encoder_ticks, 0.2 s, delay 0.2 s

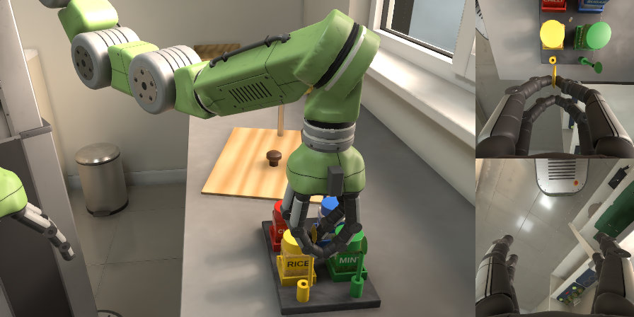R joints -23 -42 92 67 73 -163 7, 383 -68 137, 0 0 -100, 0 100 0, 126, tips 18 -74 147, 18 74 147, -18 74 147, -18 -74 147. L joints 7 33 42 37 58 -145 -75, 637 266 156, 0 0 -100, 59 81 0, 0, tips 18 5 146, 18 -10 146, -18 -4 145, -18 6 145. Torso joints 747. Base. Camera 900 -95 508, -68 57 -46, 65 76 -2
1782,1570,3100,2816,2882,193,2124,126,18,-74,147,18,74,147,-18,74,147,-18,-74,147,2128,2420,2523,2470,2711,393,1197,0,18,5,146,18,-10,146,-18,-4,145,-18,6,145,747,0,0,2048

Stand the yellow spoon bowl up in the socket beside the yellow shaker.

1782,1571,3100,2815,2882,193,2124,126,18,-74,147,18,74,147,-18,74,147,-18,-74,147,2128,2395,2546,2480,2717,383,1203,0,18,-20,130,18,26,122,-18,29,121,-18,-27,122,747,0,0,2048
